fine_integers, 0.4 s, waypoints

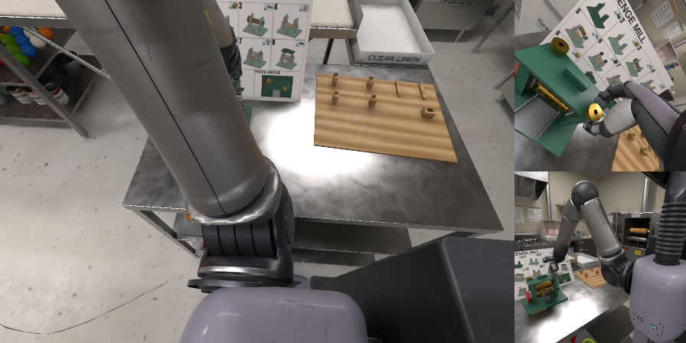R 162 -552 161, 0 1 -100, -5 -100 -1, 37, tips 12 15 104, 20 64 105, 6 64 105, -8 34 55. Base. Head -86 60. Camera 53 -69 572, 4 -50 -87, -100 -7 0
16165,-55162,16088,-31324,788,-47,3673,1216,1454,10416,1958,6351,10508,553,6424,10510,-841,3410,5509,0,0,0,-14984,10477

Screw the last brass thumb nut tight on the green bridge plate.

16266,-55124,16053,-31198,-2915,-42,3726,1158,1415,10416,1959,6284,10510,553,6497,10506,-839,3410,5518,11,-3,0,-14983,10473
